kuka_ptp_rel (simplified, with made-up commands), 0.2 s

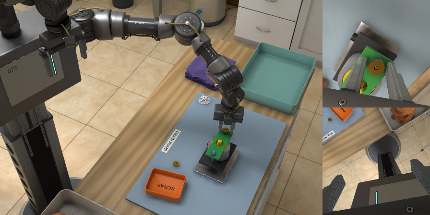R joints 159 -2 -100 96 -61 67 -160, 315 38 1473, 0 0 -100, 0 -100 0, 110. L joints 95 46 -127 62 -61 18 -122, 573 529 1000, 0 0 -100, 79 62 0, 33. Torso joints 890. Base. Camera 1213 -418 2281, -51 47 -72, 69 73 -1

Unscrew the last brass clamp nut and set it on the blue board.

R: PTP_REL {A1 -0.06, A2 0.03, A3 -0.02, A4 0.03, A5 -0.01, A6 -0.05, A7 -0.03}
L: PTP_REL {A1 0.08, A2 -0.27, A3 -0.57, A4 -0.21, A5 0.36, A6 0.36, A7 -18.68}
